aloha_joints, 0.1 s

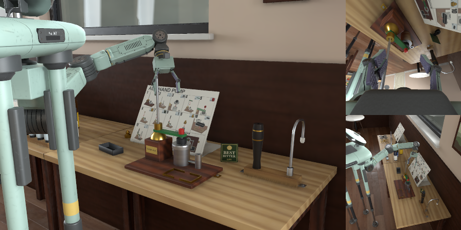R joints -6 109 80 62 44 107 85, 656 -329 290, -48 -22 -85, 43 -90 0, 83. Torso joints 608. Base. Camera -782 -620 522, 96 18 -23, 18 -98 -2
[-0.108, 1.894, 1.401, 1.079, 0.776, 1.872, 1.492, 0.69, 0.608, 0.000, 0.000, 0.000]

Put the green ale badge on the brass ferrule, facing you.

[0.024, 1.938, 1.454, 1.072, 0.893, 1.828, 1.500, 0.79, 0.608, 0.000, 0.000, 0.000]
